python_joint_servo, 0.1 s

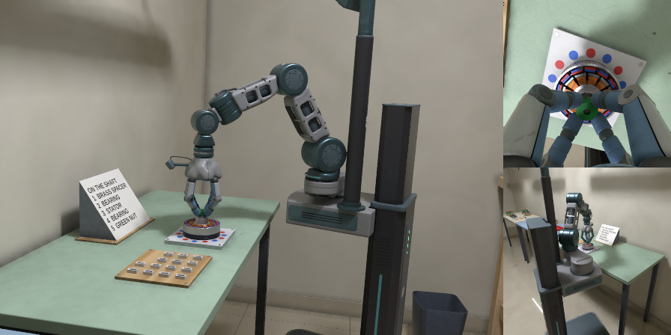R joints -96 49 24 101 0 56 147, 314 450 90, 0 -1 -100, -19 -98 1, 22, tips 0 -21 156, 21 0 157, 0 21 157, -21 0 157. Torso joints 567. Base. Camera -429 1643 456, 43 -89 -16, -89 -45 5
arm.servo_j([-1.675, 0.861, 0.415, 1.760, 0.007, 0.972, 2.571])
arm.gripper.move(0.022)
arm.move_thumb(0.000, -0.021, 0.156)
arm.move_index(0.021, 0.000, 0.157)
arm.move_middle(0.000, 0.021, 0.157)
arm.move_ring(-0.021, 0.000, 0.157)
torso.move(0.567)
base.move(0.000, 0.000, 0.000)

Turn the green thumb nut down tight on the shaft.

arm.servo_j([-1.663, 0.845, 0.409, 1.766, 0.008, 0.972, 2.471])
arm.gripper.move(0.009)
arm.move_thumb(0.000, -0.018, 0.155)
arm.move_index(0.016, 0.000, 0.154)
arm.move_middle(0.000, 0.016, 0.155)
arm.move_ring(-0.016, 0.000, 0.155)
